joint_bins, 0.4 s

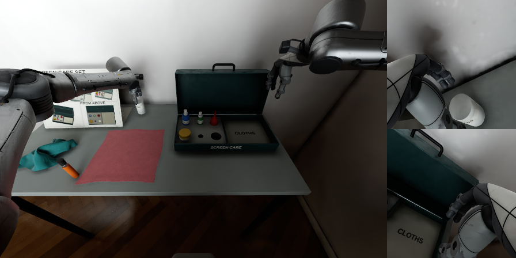R joints 103 85 -87 125 76 -70 72, 621 -297 279, 0 0 -100, 100 -9 0, 49, tips 13 18 134, 26 83 135, 7 83 135, -11 43 71. L joints 87 49 -95 63 76 -48 54, 879 327 99, 0 -1 -100, -98 -18 1, 75, tips 11 -5 134, 25 -96 136, 7 -96 135, -11 -44 71. Torso joints 668. Base. Head 0 42. Camera 141 0 523, 74 0 -67, 0 -100 0

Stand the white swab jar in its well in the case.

128 128 128 128 128 128 128 119 128 128 128 128 128 128 128 128 128 128 128 128 128 127 128 127 128 128 128 185 128 128 128 128 128 128 128 128 128 128 128 128 128 128 128 128 128 128
